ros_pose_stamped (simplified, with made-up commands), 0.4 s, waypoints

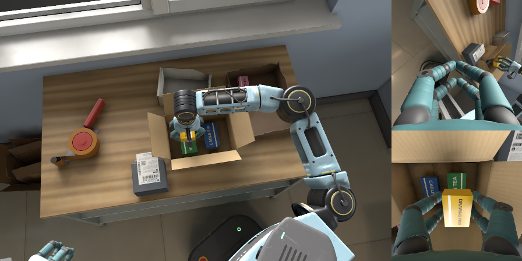R 522 -106 152, 0 -1 -100, 51 86 -1, 46, tips 19 -30 131, 19 33 131, -19 32 131, -19 -31 131. L 431 391 269, 25 -52 -82, 36 -73 57, 0, tips 19 5 130, 19 -8 131, -19 -7 130, -19 6 130. Base. Camera 214 115 1156, 27 -23 -93, -64 -77 0
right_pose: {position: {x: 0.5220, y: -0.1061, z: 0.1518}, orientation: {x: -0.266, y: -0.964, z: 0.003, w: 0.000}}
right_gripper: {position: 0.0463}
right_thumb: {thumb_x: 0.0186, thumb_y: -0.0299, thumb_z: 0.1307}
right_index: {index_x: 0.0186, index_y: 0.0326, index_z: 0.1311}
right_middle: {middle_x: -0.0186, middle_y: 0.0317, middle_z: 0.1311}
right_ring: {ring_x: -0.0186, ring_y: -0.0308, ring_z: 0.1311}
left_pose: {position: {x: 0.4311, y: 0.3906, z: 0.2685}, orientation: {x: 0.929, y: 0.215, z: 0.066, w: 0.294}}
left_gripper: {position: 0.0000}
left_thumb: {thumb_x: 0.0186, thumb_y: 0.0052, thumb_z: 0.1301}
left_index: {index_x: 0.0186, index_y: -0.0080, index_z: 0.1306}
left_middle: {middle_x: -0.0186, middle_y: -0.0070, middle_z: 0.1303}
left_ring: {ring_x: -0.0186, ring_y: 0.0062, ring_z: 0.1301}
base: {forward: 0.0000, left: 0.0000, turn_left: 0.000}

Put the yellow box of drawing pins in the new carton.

right_pose: {position: {x: 0.5214, y: -0.1053, z: 0.1436}, orientation: {x: -0.265, y: -0.964, z: 0.000, w: 0.000}}
right_gripper: {position: 0.0316}
right_thumb: {thumb_x: 0.0186, thumb_y: -0.0208, thumb_z: 0.1289}
right_index: {index_x: 0.0186, index_y: 0.0173, index_z: 0.1282}
right_middle: {middle_x: -0.0186, middle_y: 0.0161, middle_z: 0.1282}
right_ring: {ring_x: -0.0186, ring_y: -0.0165, ring_z: 0.1283}
left_pose: {position: {x: 0.4305, y: 0.3908, z: 0.2689}, orientation: {x: 0.929, y: 0.215, z: 0.066, w: 0.294}}
left_thumb: {thumb_x: 0.0186, thumb_y: 0.0033, thumb_z: 0.1293}
left_index: {index_x: 0.0186, index_y: -0.0046, index_z: 0.1289}
left_middle: {middle_x: -0.0186, middle_y: -0.0037, middle_z: 0.1287}
left_ring: {ring_x: -0.0186, ring_y: 0.0026, ring_z: 0.1288}
base: {forward: -0.0001, left: 0.0001, turn_left: 0.000}
